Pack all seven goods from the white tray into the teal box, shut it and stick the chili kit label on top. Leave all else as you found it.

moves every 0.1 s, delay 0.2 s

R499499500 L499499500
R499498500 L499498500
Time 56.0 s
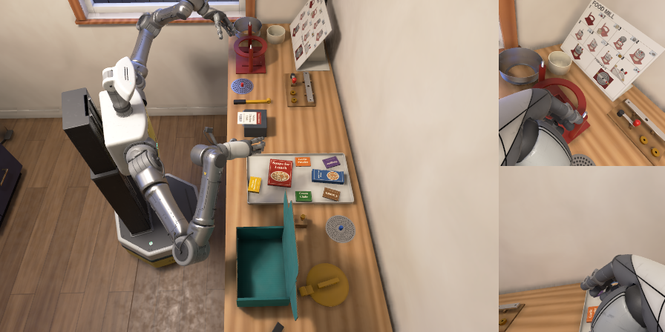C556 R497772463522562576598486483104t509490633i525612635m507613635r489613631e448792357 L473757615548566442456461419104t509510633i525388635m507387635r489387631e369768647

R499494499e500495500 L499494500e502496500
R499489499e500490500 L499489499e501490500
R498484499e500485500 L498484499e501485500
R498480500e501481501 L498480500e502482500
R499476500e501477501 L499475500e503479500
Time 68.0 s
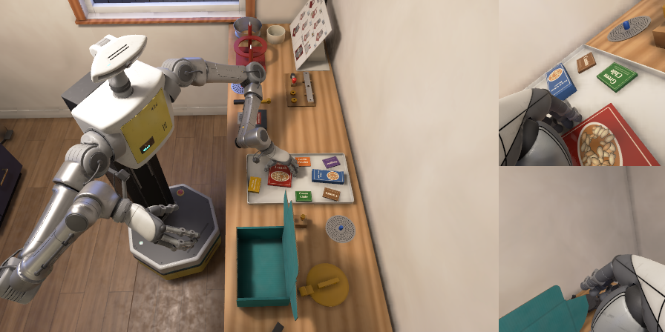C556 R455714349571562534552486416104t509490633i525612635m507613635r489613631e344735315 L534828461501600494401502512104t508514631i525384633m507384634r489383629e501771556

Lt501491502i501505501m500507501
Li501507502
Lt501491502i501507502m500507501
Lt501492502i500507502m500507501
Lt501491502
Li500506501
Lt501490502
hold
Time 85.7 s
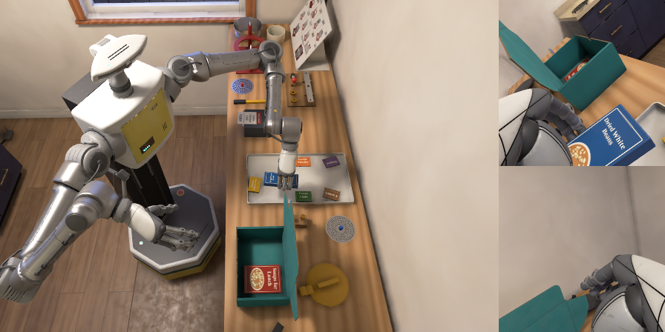C556 R455714349571562534552486416104t509490633i525612635m507613635r489613631e344735316 L531801435503600498512501599053t513484634i525416635m506415635r489415631e519735546

L464491459500499501500t500485498
L471492454t500485498
L478492450499498500500t500485498e508512448
L486493448499498500500t500485498e506508446
L493494446499497500500t500485498e503506444
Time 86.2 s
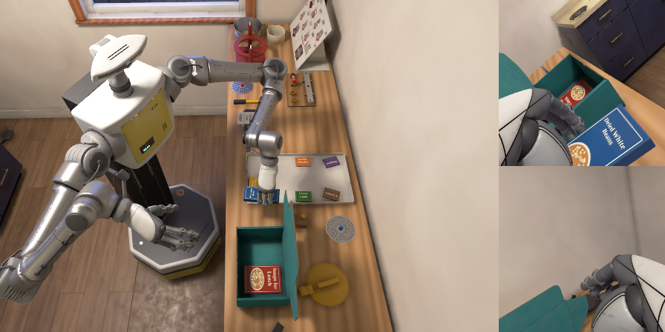C556 R455714349571562534552486416104t509490633i525612635m507613635r489613631e344734316 L512797413502600499510501599053t513484634i525416635m506415635r489415631e523743529

L498495446499497499500t500485498
L502496446500497499500t499485498
L504496446500497500500t499485498
L505496446499497500500t499485498
L506496446499497499500t499485498
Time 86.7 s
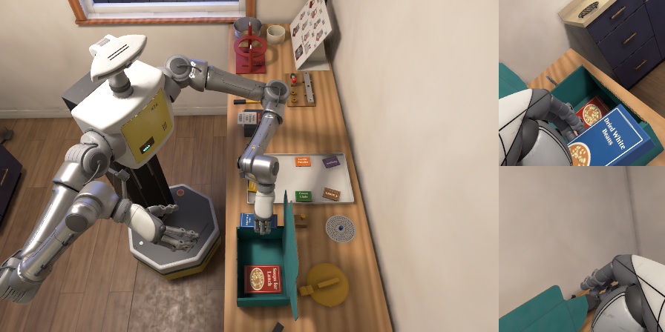C556 R455714349571562534552486416104t509490633i525612635m507613635r489613631e344734316 L510795383502600500505500600053t513484634i525416635m506415635r489415631e524746499

L506495446499497498500t499485498
L505498447499497499500t499485498
L505503447499497499500t499485498
L505515455t499485498m500505500
L504531468498498499500t499485498
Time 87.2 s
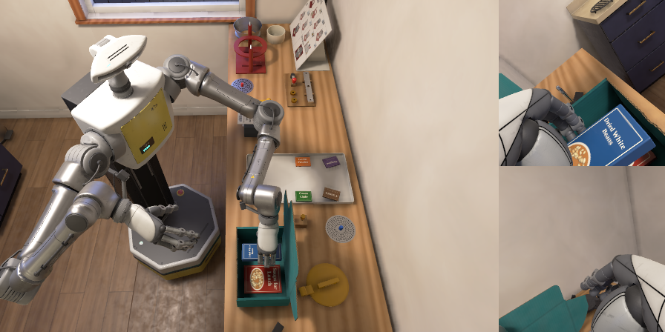C556 R455714349571562534552486416104t509490633i525612635m507613635r489613631e344734316 L512795354502600500500500600053t513484634i525416635m506415635r489415631e516744470

L503545483t499485498e478522477
L503552495t499485498e482525486
L502547501t499485498
L501538503t499485498
L501523503t499485498
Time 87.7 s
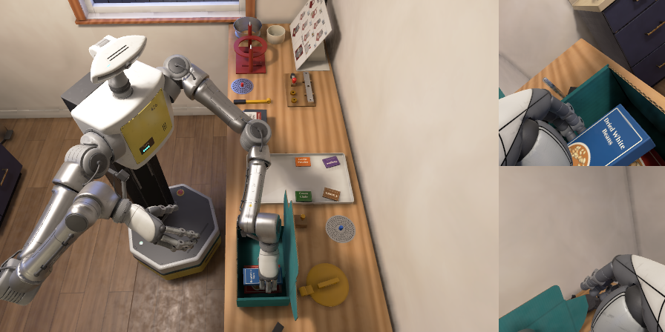C556 R455715349571562534552486416104t509490633i525612635m507613635r489613631e344734315 L513816340502600500498500600053t513484634i525416635m506415636r489415631e504751453

Lt499485498m500505499
L500500502t499485498i500508499
L500499502500500499500t499485498
Lt499485498
Lt499485498
